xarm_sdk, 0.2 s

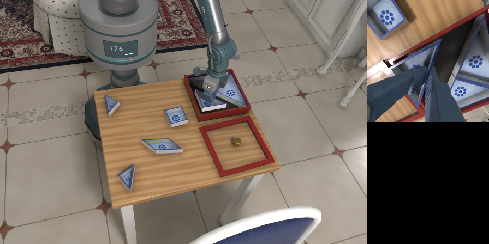R 476 342 62, -1 1 -100, -80 60 1, 2. Base. Camera 1236 44 1007, -56 15 -81, 13 99 9
arm.set_servo_cartesian([476.1, 341.6, 62.2, 179.3, 0.3, -126.7])
arm.set_gripper_position(22)
base.move(0.0, 0.0, 0.0)

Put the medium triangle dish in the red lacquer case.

arm.set_servo_cartesian([476.5, 342.8, 59.7, 179.4, 0.3, -126.6])
arm.set_gripper_position(0)
base.move(0.0, 0.1, 0.0)
